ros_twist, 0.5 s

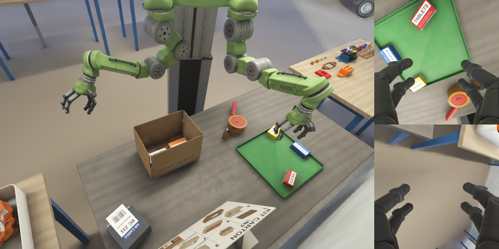R 308 -599 200, 33 -47 -82, 47 -67 58, 86, tips 19 -51 147, 18 51 147, -18 51 146, -18 -51 147. L 561 345 223, 0 -1 -100, -1 -100 1, 77, tips 18 47 147, 18 -47 146, -18 -47 146, -18 46 147. Base. Camera 1086 -235 910, -66 15 -73, 14 99 7

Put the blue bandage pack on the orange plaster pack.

right_twist: {linear: {x: 0.000, y: 0.001, z: 0.000}, angular: {x: 0.00, y: 0.00, z: 0.00}}
right_gripper: {position: 0.085}
right_thumb: {thumb_x: 0.000, thumb_y: 0.000, thumb_z: 0.000}
right_index: {index_x: 0.000, index_y: 0.000, index_z: 0.000}
right_middle: {middle_x: 0.000, middle_y: 0.000, middle_z: 0.000}
right_ring: {ring_x: 0.000, ring_y: 0.000, ring_z: 0.000}
left_twist: {linear: {x: -0.041, y: 0.244, z: -0.102}, angular: {x: 0.00, y: 0.01, z: 0.47}}
left_gripper: {position: 0.078}
left_thumb: {thumb_x: 0.000, thumb_y: 0.000, thumb_z: 0.000}
left_index: {index_x: 0.000, index_y: 0.000, index_z: 0.000}
left_middle: {middle_x: 0.000, middle_y: 0.000, middle_z: 0.000}
left_ring: {ring_x: 0.000, ring_y: 0.000, ring_z: 0.000}
cmd_vel: {linear: {x: 0.000, y: 0.000}, angular: {z: 0.000}}
